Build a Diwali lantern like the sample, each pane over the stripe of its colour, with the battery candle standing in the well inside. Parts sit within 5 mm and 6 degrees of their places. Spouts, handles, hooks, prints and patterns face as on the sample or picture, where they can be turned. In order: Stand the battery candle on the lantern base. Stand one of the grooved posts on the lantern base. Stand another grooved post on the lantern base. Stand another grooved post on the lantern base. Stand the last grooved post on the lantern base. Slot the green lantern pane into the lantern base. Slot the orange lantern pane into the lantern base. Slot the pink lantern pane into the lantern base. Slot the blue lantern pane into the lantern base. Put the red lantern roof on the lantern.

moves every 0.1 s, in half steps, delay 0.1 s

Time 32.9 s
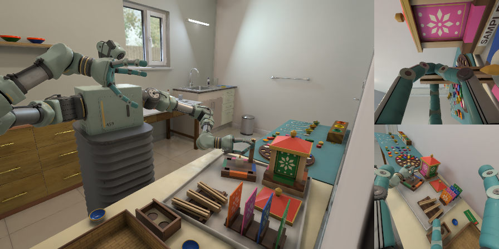C517 R464511414595528512506523403142t500418647i571541647m429541647e370531362 L585593473597497474491589455011t500503645i505495646m477481647e532575555

L499518503i508497500m489495500
Lt500515502i510495502m489496500
Lt500515501m499500500
Lt500516501m505503500
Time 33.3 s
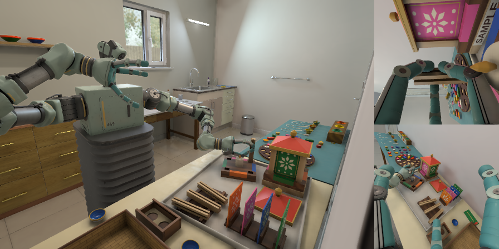C517 R465511414595528512506523403142t500418647i571541647m429541647e370531362 L586595473597499474489589456033t500516646i514492646m467476647e532575556

Lt500516501m507503500
Lt500506502m505503500
Lt500494501
Lt500486500
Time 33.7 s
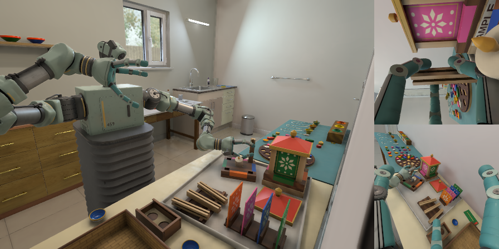C517 R465511414595528512506523403142t500418647i571541647m429541647e370531362 L585596473597500474488589456040t500531647i517491647m473479647e532575555

Lt500489499m500501500
Lt500495499
Lm499502500
Lm498502500
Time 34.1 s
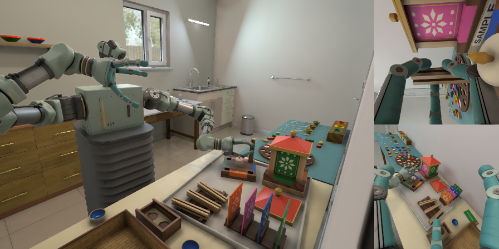C517 R465511414595528512506523403142t500418647i571541647m429541647e370531362 L585596473597499474489589456032t500519647i517491647m473480647e532575555

L492486501
L483464505e497500508
L464446502503502503500e496496512
L443438493506506508500
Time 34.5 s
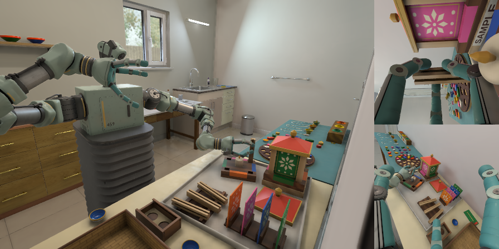C517 R465511414595528512506523403142t500418647i571541647m429541647e370531362 L584594473597499474489589456032t500519647i517491647m471482647e532575556

L425450475511512517500m499501500
L411478453515518526500
L404504436520522533500e510518457
L400522427522524536500e512526441
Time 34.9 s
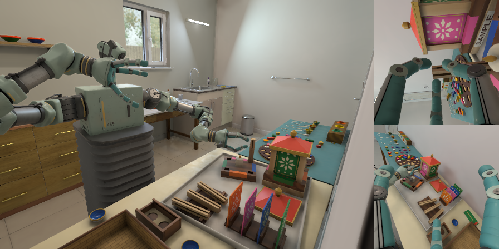C517 R465511414595528512506523403142t500418647i571541647m429541647e370531362 L572588469594511468477590462032t500519647i517491647m470483647e532575555

L399526423522526538500e512528430
L399528423523526540500e510532420
L399528423523526540500e509532412
L399528423523526540500e506532404
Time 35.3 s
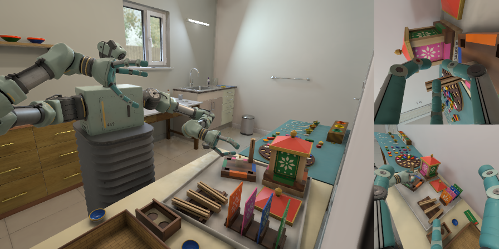C517 R465511414595528512506523403142t500418647i571541647m429541647e370531362 L557593456584534459454586478032t500519647i517491647m470483647e534580543

L399528423523526540500e503528399
L400528422523526540500e502522395
L400528422523526540500e501512393
L400530422523526540500
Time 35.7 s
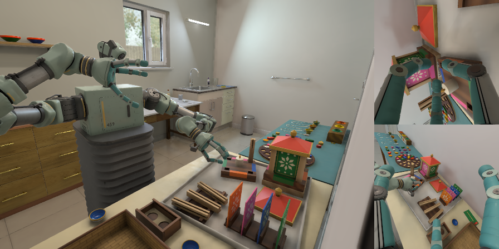C517 R465511414595528512506523403142t500418647i571541647m429541647e370531362 L541599444568557454435576496032t500519647i517491647m470483647e534584527

L401528424522526538500
L404528425522524538500e497490399
L415524436518522534500e498484416
L433518448516518528500e496488432
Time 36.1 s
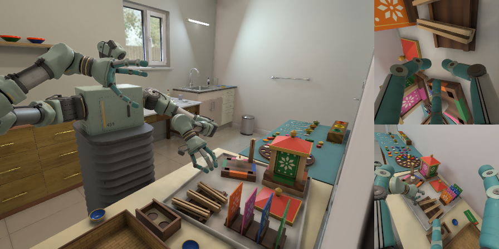C517 R465511414595528512506523403142t500418647i571541647m429541647e370531362 L525604431548575454421560514032t500519647i517491647m470483647e534583511

L453512465510512520500e495496457
hold
hold
hold
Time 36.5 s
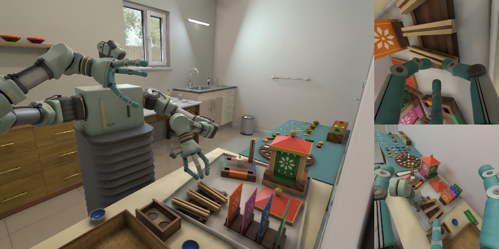C517 R465511414595528512506523403142t500418647i571541647m429541647e370531362 L517607426537582456417550523032t500519647i517491647m470483647e533582506

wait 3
L499498503
hold
L499498503
hold
hold
L499514503
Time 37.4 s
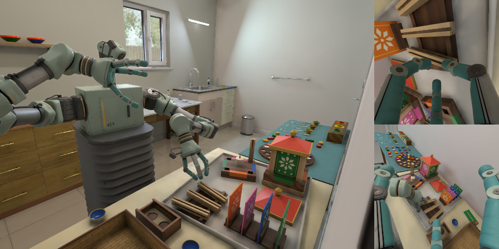C517 R465511414595528512506523403142t500418647i571541647m429541647e370531362 L517607426536582456416550523032t500519647i517491647m470483647e533582506

L499530503500502500500
L499544503
L498546501
L498544501
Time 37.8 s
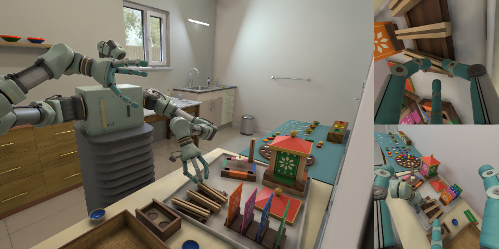C517 R465511414595528512506523403142t500418647i571541647m429541647e370531362 L518613426536582456417550524032t500519647i517491647m470483647e532587508

L496538502
L499526503
hold
hold
